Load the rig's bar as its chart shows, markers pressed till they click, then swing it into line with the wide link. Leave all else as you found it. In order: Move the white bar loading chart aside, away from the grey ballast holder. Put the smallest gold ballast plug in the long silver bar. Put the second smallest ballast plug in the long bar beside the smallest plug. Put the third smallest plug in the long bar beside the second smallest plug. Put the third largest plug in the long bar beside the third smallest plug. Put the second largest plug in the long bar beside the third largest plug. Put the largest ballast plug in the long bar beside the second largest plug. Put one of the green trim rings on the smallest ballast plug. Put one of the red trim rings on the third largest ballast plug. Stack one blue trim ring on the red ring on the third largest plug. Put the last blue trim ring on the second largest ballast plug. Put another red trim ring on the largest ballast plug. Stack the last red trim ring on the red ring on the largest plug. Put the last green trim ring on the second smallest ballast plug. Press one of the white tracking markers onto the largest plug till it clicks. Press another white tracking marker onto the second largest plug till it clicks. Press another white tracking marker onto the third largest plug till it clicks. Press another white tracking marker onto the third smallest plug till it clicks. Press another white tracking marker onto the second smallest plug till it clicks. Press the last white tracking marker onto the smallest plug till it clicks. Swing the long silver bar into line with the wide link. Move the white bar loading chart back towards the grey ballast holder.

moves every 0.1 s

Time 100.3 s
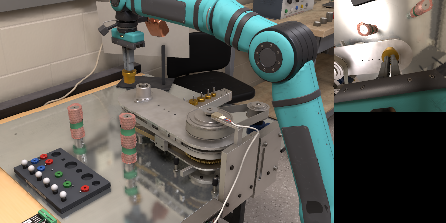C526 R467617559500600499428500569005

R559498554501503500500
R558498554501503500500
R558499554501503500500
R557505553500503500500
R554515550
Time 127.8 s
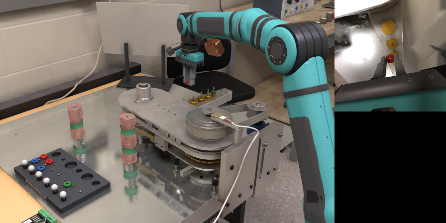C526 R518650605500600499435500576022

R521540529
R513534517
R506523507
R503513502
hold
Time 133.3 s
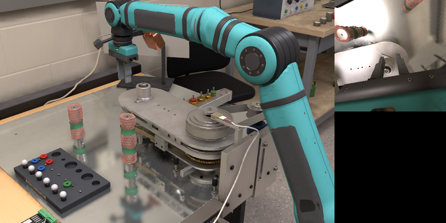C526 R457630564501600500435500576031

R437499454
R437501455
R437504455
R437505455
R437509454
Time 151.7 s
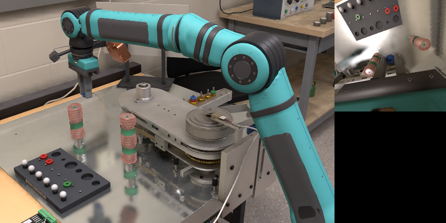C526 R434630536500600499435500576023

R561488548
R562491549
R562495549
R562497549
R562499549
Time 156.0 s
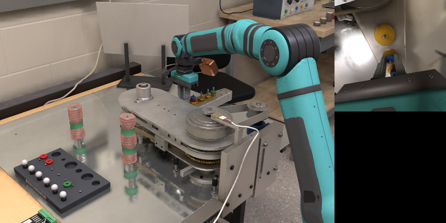C526 R512669602500600500435500576023

hold
hold
hold
hold
R501499499500500500510
R501499499500500500508
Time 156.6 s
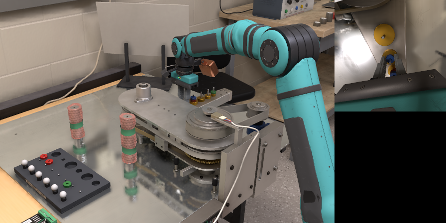C526 R512670602500600500435500576032

hold
hold
hold
R501496500
R501491500
R501476499
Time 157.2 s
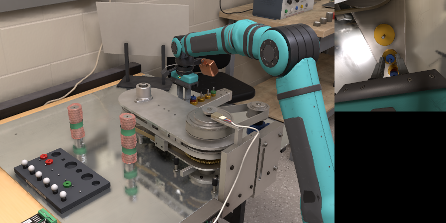C526 R512669602500600500435500576031

R499460498
R493444494
R485435489500500500497
R473435481
R462440473
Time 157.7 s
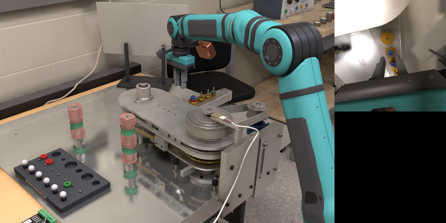C526 R508650600500600500435500576028

R451450466
R445459462
R440468459
R438474458
R437480456
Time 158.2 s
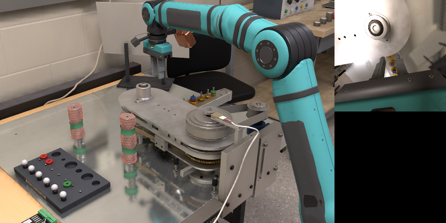C526 R485634584501600500435500576028

R436485456
R435488455
R435492455
R434494455
R435496455
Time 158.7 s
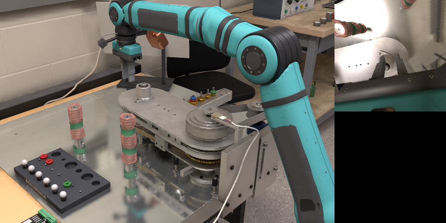C526 R459630567501600500435500576028

R434498455
R435500455
R434503455
R435506455
R435509455
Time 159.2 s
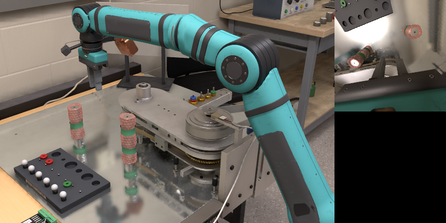C526 R436631551501600500435500576028

R436513456
R437518456
R438524457
R441531459
R445539462
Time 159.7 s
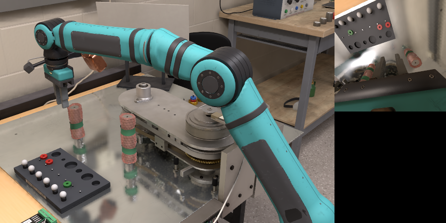C526 R410641533501600500435500576028

R451548466
R458556470
R468562477
R477564483
R487556490
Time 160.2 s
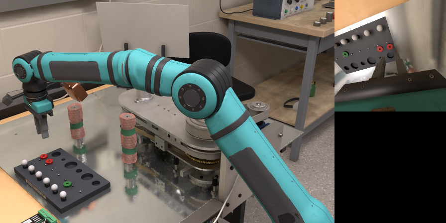C526 R395663523501600500435501576028

R493544494
R498527497
R500514498
hold
hold
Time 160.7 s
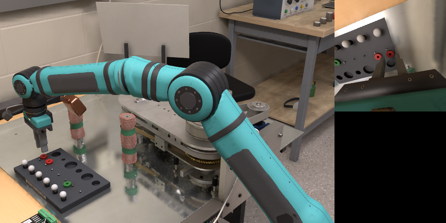C526 R394673522500600500435500576028

hold
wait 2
R501502499
R501505499
R501512499
R501518499
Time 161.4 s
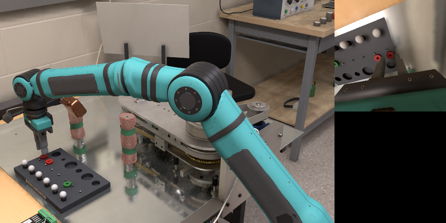C526 R394675522500600500435500576028

R501518499
R501515499
R501509500
hold
R501501500
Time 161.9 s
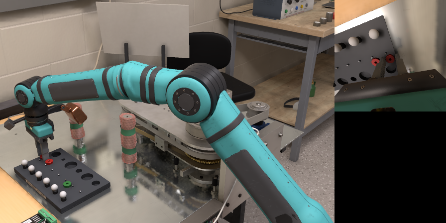C526 R394681522500600500435500576028

hold
R501498499500500500472
hold
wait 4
R501496500
R501491500
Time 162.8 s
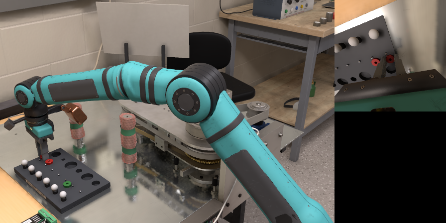C526 R394681522500600500435501576023

R502476500
R503460500
R507443503
R511432506
R518428511
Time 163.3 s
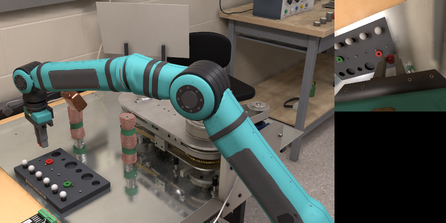C526 R395667523500600500435500576023

R525427515
R534432520
R542438525
R549445530
R554453533
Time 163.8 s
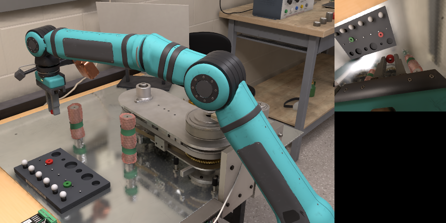C526 R408641531500600499435500576023

R559461536
R562469538
R564476540
R566482541
R567487541
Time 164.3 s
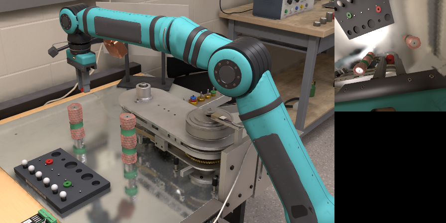C526 R430630546500600499435501576023

R568491541
R568494541
R568497542
R568497542
R567498542
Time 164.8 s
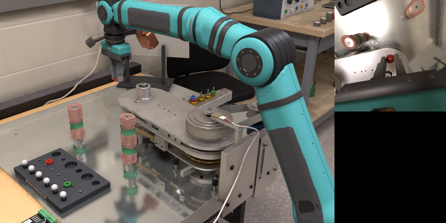C526 R456628563500600499435501576023

R568498542
R568498542501500500500
R568498542
R567500541
R564509540
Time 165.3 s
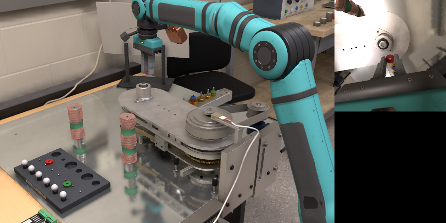C526 R481628580500600499435500576023

R559522536
R548541529
R536556521
R524565513
R515567508
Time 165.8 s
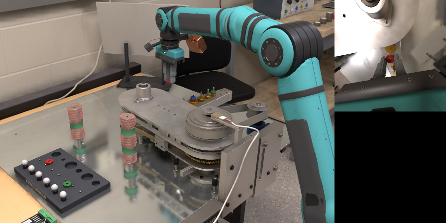C526 R499644592500600500434500576023

R509557504
R505544501
R503527500
R502515499
hold
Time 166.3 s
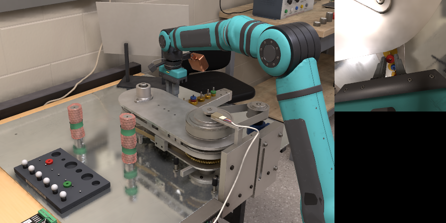C526 R501661593500600500435500576023

hold
hold
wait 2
R500499500
R500500500
R500502500
